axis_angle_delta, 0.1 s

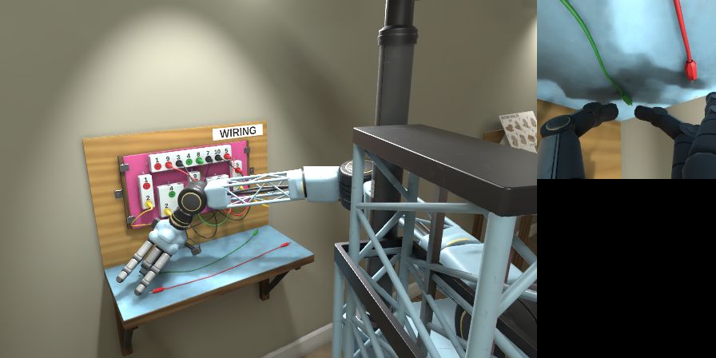R -582 661 768, -56 11 -82, -31 -95 8, 24, tips 0 -25 158, 30 124 157, 0 22 160, -30 123 159. Base. Camera -369 -365 1342, 15 95 -29, 99 -16 -1

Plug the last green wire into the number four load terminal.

position: -0.9 0.0 -1.2; rotation: 0.29 -0.01 0.96 0.2; gripper: 2.4; thumb: 0.0 -0.1 0.0; index: 0.0 0.0 0.1; middle: 0.0 -0.1 0.0; ring: 0.0 0.3 -0.3
base: 0.0 0.0 0.0
